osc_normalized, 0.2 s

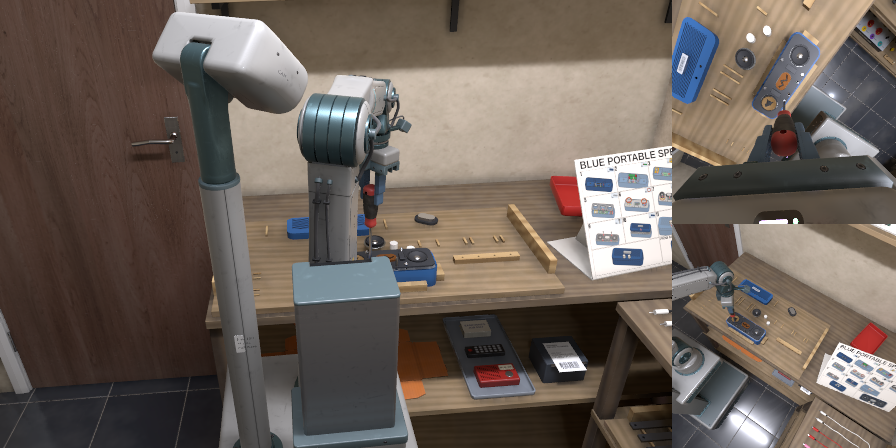R 357 -115 267, -1 2 -100, -79 -61 -1, 31. Base. Camera -734 58 820, 87 -7 -49, -10 -99 -2

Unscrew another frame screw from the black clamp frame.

[-0.006, -0.005, 0.005, -0.001, 0.001, -0.661, 1.00, 0.000, 0.000, 0.000]
